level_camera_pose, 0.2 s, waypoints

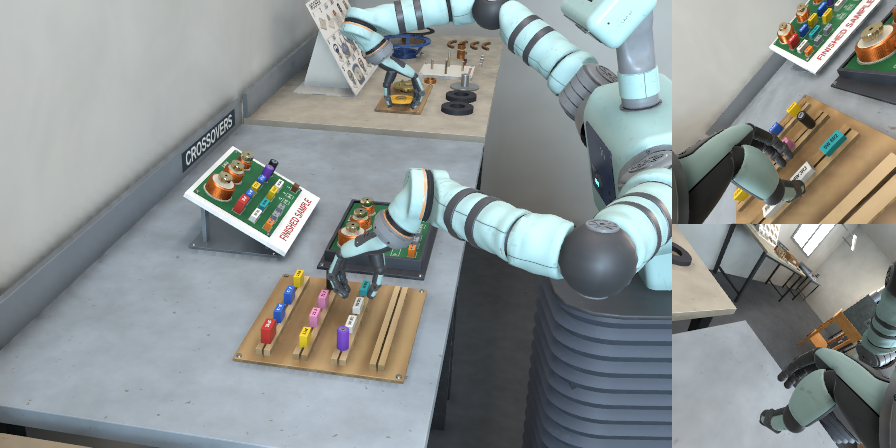R 155 544 1878, 0 100 0, 100 0 -4, 39, tips 12 13 105, 18 65 105, 3 65 105. L 40 639 1161, -1 100 0, 97 1 -23, 27, tips 13 -19 105, 20 -59 106, 5 -59 105. Base. Camera 1538, 0 41 91, 100 -1 0
R539636719500600500600500496039t500500500i500500500m500500500 L510660540499600500597501477027t500500500i500500500m500500500 B500500500

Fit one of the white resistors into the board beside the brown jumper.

R539636720m500501500 L510661541499600500597501477027t500501500m500499500
